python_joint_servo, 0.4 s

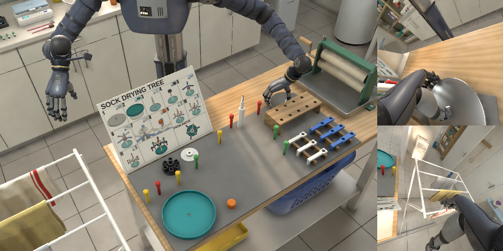R joints 35 38 -25 116 33 -94 35, 547 -238 1129, 0 0 -100, 100 0 0, 96, tips 15 -12 123, 21 106 124, 4 106 125, -13 107 122, -28 104 102. L joints -43 43 39 88 80 -91 -134, 163 553 892, 10 15 -98, 17 97 17, 72, tips 14 -4 125, 21 -92 126, 4 -91 126, -12 -87 121, -27 -89 109. Torso joints 870. Base. Camera 1439 382 1984, -69 -14 -71, -15 99 -5
right.servo_j([0.605, 0.668, -0.438, 2.016, 0.576, -1.639, 0.605])
right.gripper.move(0.096)
right.move_thumb(0.015, -0.012, 0.123)
right.move_index(0.021, 0.106, 0.124)
right.move_middle(0.004, 0.106, 0.125)
right.move_ring(-0.013, 0.107, 0.122)
right.move_little(-0.028, 0.104, 0.102)
left.servo_j([-0.751, 0.747, 0.675, 1.541, 1.400, -1.595, -2.332])
left.gripper.move(0.072)
left.move_thumb(0.014, -0.004, 0.125)
left.move_index(0.021, -0.092, 0.126)
left.move_middle(0.004, -0.091, 0.126)
left.move_ring(-0.012, -0.087, 0.121)
left.move_little(-0.027, -0.089, 0.109)
torso.move(0.870)
base.move(0.000, 0.000, 0.000)

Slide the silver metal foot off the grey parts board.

right.servo_j([0.600, 0.672, -0.434, 2.018, 0.579, -1.636, 0.604])
left.servo_j([-0.838, 0.669, 0.712, 1.684, 1.378, -1.580, -2.285])
left.gripper.move(0.057)
left.move_thumb(0.017, -0.041, 0.120)
left.move_index(0.020, -0.070, 0.125)
left.move_middle(0.004, -0.082, 0.125)
left.move_little(-0.027, -0.090, 0.109)
